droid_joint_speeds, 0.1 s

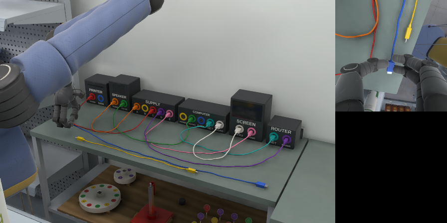R joints 109 2 -112 119 -62 6 5, 514 155 42, 0 1 -100, -94 -35 -1, 7, tips 0 -17 159, 15 10 160, -15 15 161. Torso joints 675. Base. Camera -396 -1181 824, 68 60 -42, 65 -76 -2

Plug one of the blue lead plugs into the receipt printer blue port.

[0.02, -0.02, 0.10, -0.21, -0.14, 0.21, 0.54, 1.00, 0.000, 0.000, 0.000, 0.000, 0.000, 0.000, 0.000, 0.000, 0.000, 0.002, 0.000, 0.000, 0.00]
